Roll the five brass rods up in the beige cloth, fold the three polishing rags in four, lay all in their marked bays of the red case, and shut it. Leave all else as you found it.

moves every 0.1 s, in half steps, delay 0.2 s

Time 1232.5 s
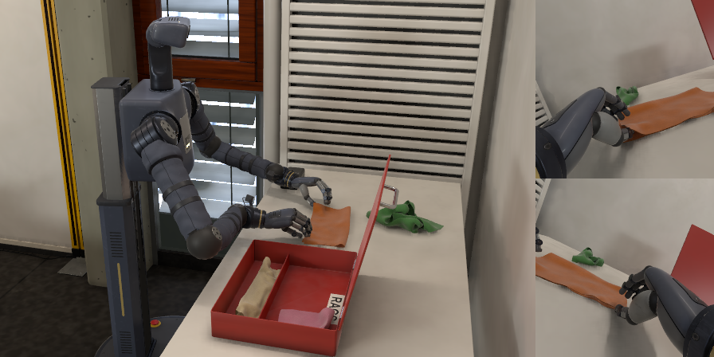C522 R527728699569572512572433482020t515529624i521564625m504564625r487565621l473566610e456695620 L547728754546568443423563514020t515471624i521436625m504436625r488435622l472433609e444702833

R484496504 L484498504
R486498503 L484496504
R486498503 L486496503
R486498503 L486498503
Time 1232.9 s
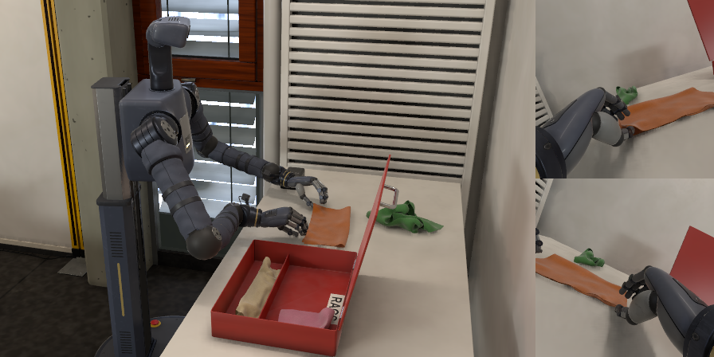C522 R524727700569572512572433482020t515529624i521564625m504564625r487565621l473566610e456695620 L543728755546568443423563514020t515471624i521436625m504436625r488435622l472433609e440702834

R489498501 L488498502
R494498501 L490498503
R497498502
hold
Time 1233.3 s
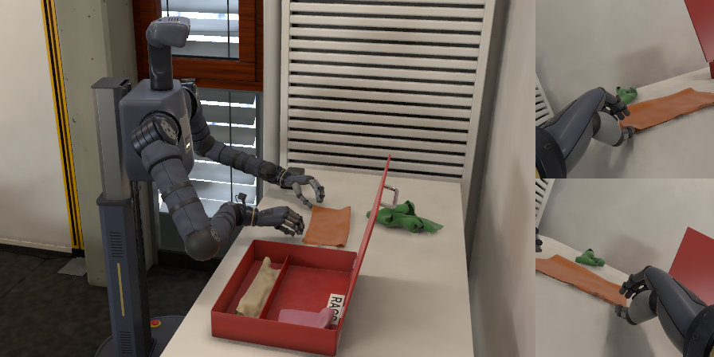C522 R522727700569572512572433482020t515529624i521564625m504564625r487565621l473566610e455696620 L540727755546568443423563514020t515471624i521436625m504436625r488435622l472433609e438702835

R500500500
hold
hold
R504488500497492506500 L503492498503502498500
R510476501494484510500 L506484499508504498500
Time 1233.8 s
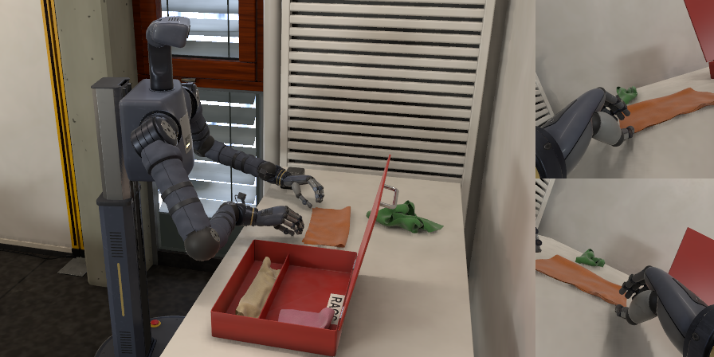C522 R521726700569572512572433482020t515529624i521564625m504564625r487565621l473566610e455696620 L540727756546568443423563514020t515471624i521436625m504436625r488435622l472433609e437702835

R512472500495480512500 L507482500509506500500
R510474501495480515500e519454468 L508484502510506501500
R510472501495478515500 L508482502512506500500
R510474501495480512500 L507484500509506500500
